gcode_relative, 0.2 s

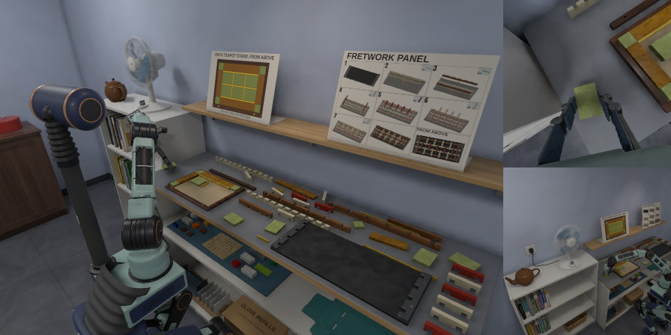R 440 495 42, 37 -12 -92, -32 -95 0, 49. Base. Camera -298 -830 694, 64 63 -43, 68 -73 -4

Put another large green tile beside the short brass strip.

G91 G1 X0.6 Y-27.7 Z16.7 A0.7 B1.0 C-6.3 S37.9
